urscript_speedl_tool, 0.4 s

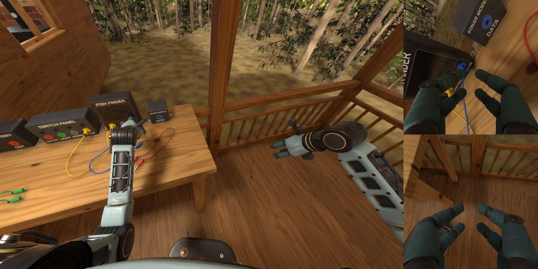R 310 447 325, -20 86 46, 92 0 40, 20, tips 19 -18 131, 19 18 131, -19 18 131, -19 -18 131. L -324 467 468, -29 56 77, 60 74 -31, 13, tips 19 14 131, 19 -15 131, -19 -15 131, -19 15 131. Base. Camera 566, 0 74 67, 100 0 0

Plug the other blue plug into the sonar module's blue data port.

speedl(in_tool([0.000, 0.000, 0.000, 0.00, 0.00, 0.00]), a=5) # right
rq_move(209) # right
set_thumb([0.000, 0.000, 0.000]) # right
set_index([0.000, 0.000, 0.000]) # right
set_middle([0.000, 0.000, 0.000]) # right
set_ring([0.000, 0.000, 0.000]) # right
speedl(in_tool([-0.045, 0.017, -0.055, -0.43, 0.25, -0.47]), a=5) # left
rq_move(225) # left
set_thumb([0.000, 0.000, 0.000]) # left
set_index([0.000, 0.000, 0.000]) # left
set_middle([0.000, 0.000, 0.000]) # left
set_ring([0.000, 0.000, 0.000]) # left
set_base([0.000, 0.000, 0.000])
